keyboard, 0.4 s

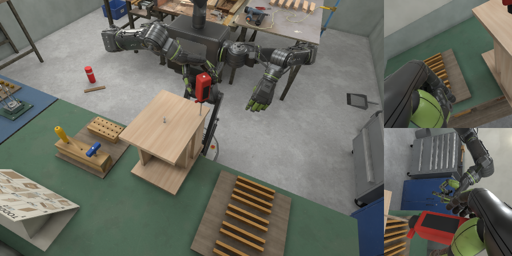R 63 505 622, 37 76 -54, 87 -8 49, 75, tips 15 2 125, 21 91 125, 4 92 125, -13 93 122, -27 93 108. L 270 621 634, -22 97 7, 34 1 94, 0, tips 21 -44 80, 18 -48 125, 7 -44 74, -10 -40 67, -22 -39 59. Base. Camera 1778, 4 77 64, 100 -6 0

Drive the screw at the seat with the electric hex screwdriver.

R> x14 thumb 0 6 0 index 0 -9 0 middle 0 -8 0 ring 0 -7 0 little 0 -6 1
